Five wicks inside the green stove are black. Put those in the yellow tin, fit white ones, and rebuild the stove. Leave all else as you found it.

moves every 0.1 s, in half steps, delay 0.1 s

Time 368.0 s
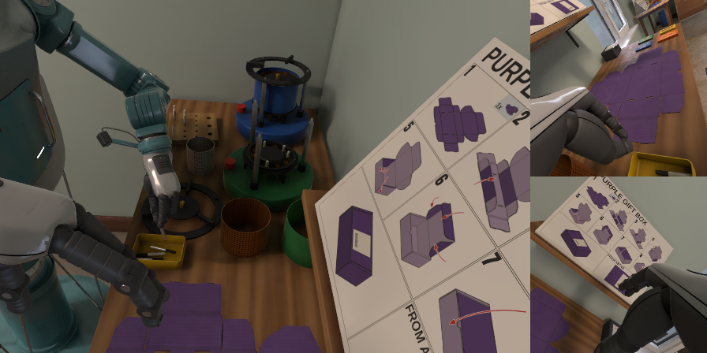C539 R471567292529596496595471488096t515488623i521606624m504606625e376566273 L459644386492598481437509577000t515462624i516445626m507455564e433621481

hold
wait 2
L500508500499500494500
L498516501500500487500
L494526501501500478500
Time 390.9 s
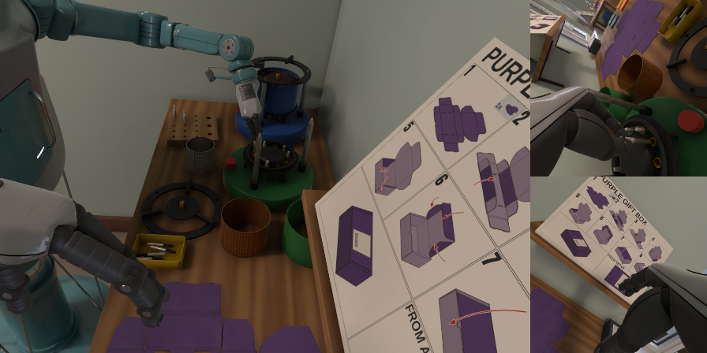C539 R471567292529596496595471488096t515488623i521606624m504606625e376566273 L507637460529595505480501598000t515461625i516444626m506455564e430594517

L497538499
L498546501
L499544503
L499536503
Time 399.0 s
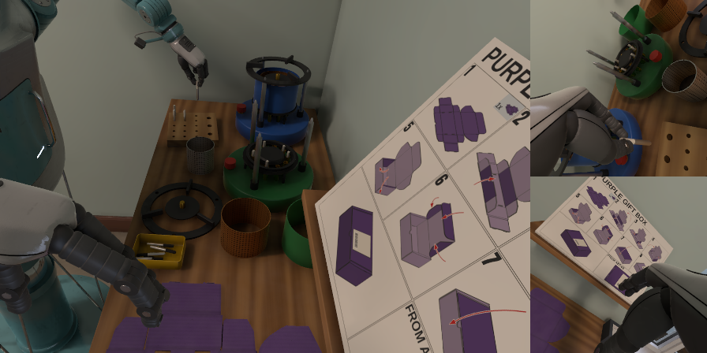C539 R471567292529596496595471488096t515488623i521606624m504606625e376566273 L464625509512596526411499545000t515463624i516445625m507456565e376557541

L578442449499490498500
L578442451502490499500
L578442451502490499500
L579444448502490499500
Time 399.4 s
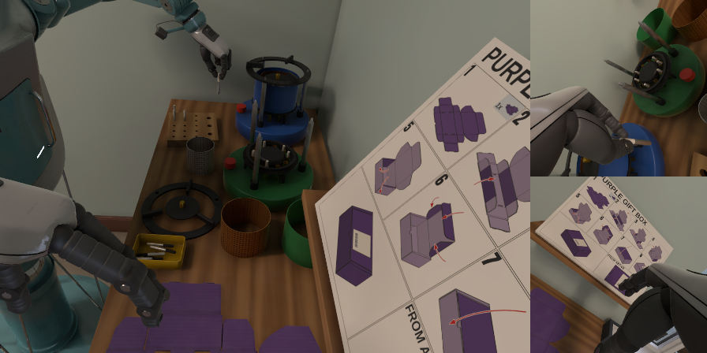C539 R471567292529596496595471488096t515488623i521606624m504606625e376566273 L481613499510596527408499539000t515463624i516445625m507456565e397575540

L579448446502490499500e619538434
L582454444502490499500
L586470443500490500500
L590488441500492500500
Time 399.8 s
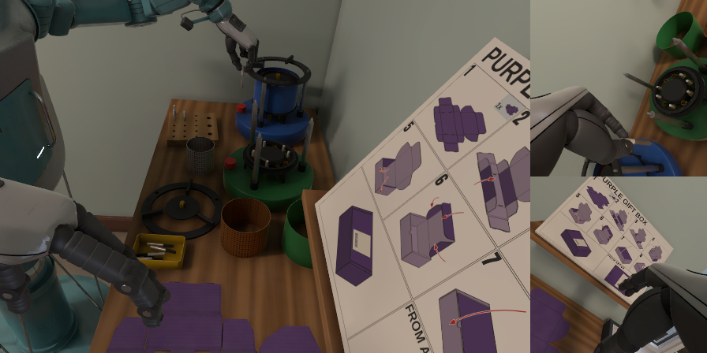C539 R471567292529596496595471488096t515488623i521606624m504606625e376566273 L496603489509596528405499533000t515463624i516445625m507456565e422584526

L586512443502492499500
L579536448501494497500
L563548460501496497500
L541542474501496497500
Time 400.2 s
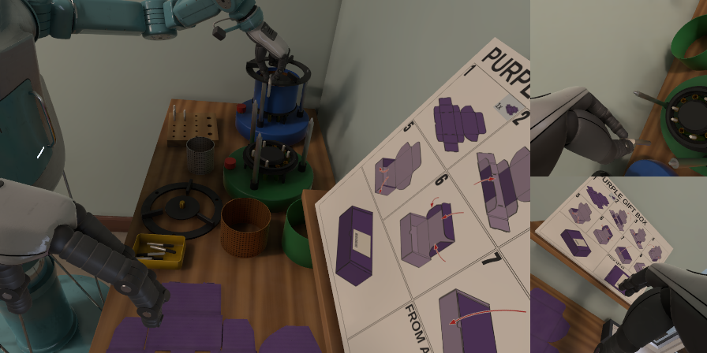C539 R471567292529596496595471488096t515488623i521606624m504606625e376566273 L514601477506596528404498526000t515463624i516445625m507456565e438586509

L520528486
L506514495
hold
hold
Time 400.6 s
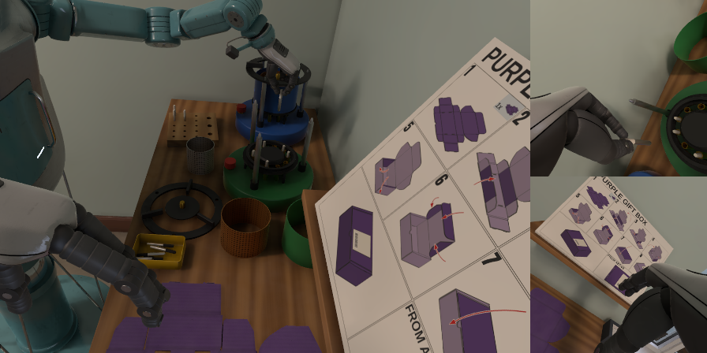C539 R471567292529596496595471488096t515488623i521606624m504606625e376566273 L521609472506596529403499524000t515463624i516445625m507456565e441588504

hold
L501516502
L500536500
L500566500
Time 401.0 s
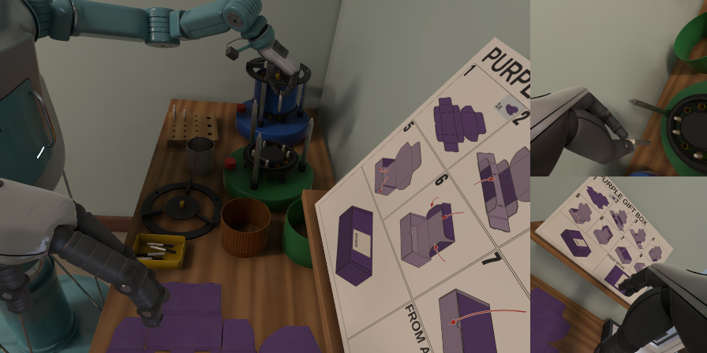C539 R471567292529596496595471488096t515488623i521606624m504606625e376566273 L521609472507596529403500524000t515463624i516445625m507456565e440588505

L502588499
L502596499e485536505
L501586497e486530504
L500564500
